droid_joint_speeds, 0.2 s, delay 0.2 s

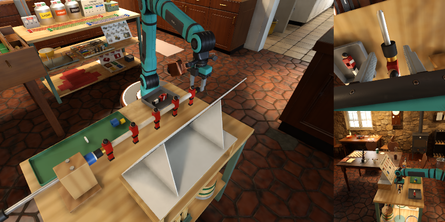R joints -29 4 96 0 80 74, 615 311 151, 0 -1 -100, 70 71 0, 54. Base. Camera 1393 177 672, -75 -2 -66, -2 100 0

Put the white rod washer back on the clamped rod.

[0.36, 0.02, -0.07, 0.00, 0.05, -0.36, 0.51, 0.000, 0.000, 0.00]
